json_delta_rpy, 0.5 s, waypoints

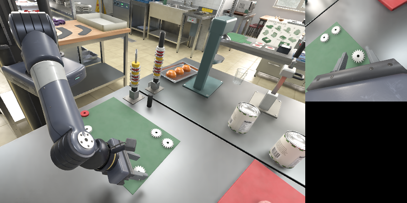R 735 -170 42, 43 56 -71, 79 -61 0, 57. Base. Camera 859 -420 512, -32 73 -61, 87 48 11

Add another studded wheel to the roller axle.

{"arm": {"position": {"x": 1.1, "y": 0.0, "z": -25.0}, "rotation": {"roll": 0.0, "pitch": 0.1, "yaw": -0.5}}, "base": {"forward": -0.1, "left": 0.0, "turn_left": 0.0}}
